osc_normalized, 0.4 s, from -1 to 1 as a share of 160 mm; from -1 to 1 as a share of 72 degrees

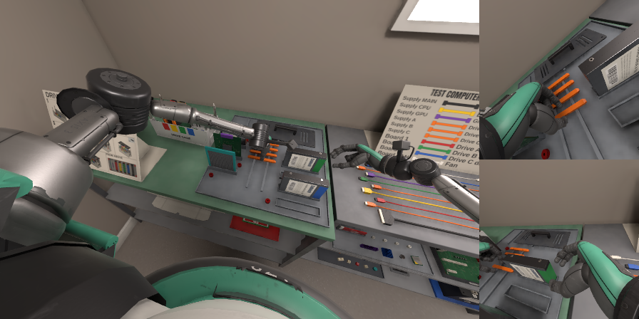R 551 -209 101, -2 74 -67, 100 2 -1, 36, tips 15 21 124, 24 72 125, 6 72 125, -10 40 66, -22 39 59. L 545 57 49, 0 0 -100, -100 -1 0, 9, tips 15 -29 124, 16 -64 125, 6 -44 75, -10 -40 66, -21 -39 60. Base. Head 17 49. Camera 87 22 562, 61 19 -77, 28 -96 -1

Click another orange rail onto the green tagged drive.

[0.000, 0.000, 0.000, 0.000, 0.000, 0.000, 0.25, 0.000, 0.000, 0.000, 0.000, 0.000, 0.000, 0.000, 0.000, 0.000, 0.000, 0.000, 0.000, 0.000, 0.000, 0.000, 0.025, 0.017, -0.125, 0.000, 0.000, 0.000, 0.81, 0.000, 0.000, 0.000, 0.000, 0.000, 0.000, 0.000, 0.000, 0.000, 0.000, 0.000, 0.000, 0.000, 0.000, 0.000, 0.000, 0.000, 0.000, 0.000, 0.000]
